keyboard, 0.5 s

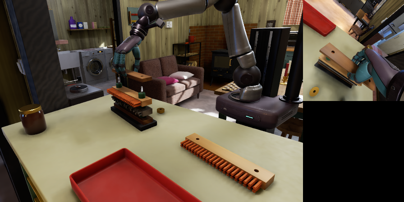R -89 154 726, 0 100 0, -76 0 -65, 36, tips 15 21 124, 21 73 126, 4 72 125, -13 70 122, -28 68 110. Base. Camera 1294, -1 35 94, 100 4 0

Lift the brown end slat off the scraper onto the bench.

> d53 f41 w64 q1 x15
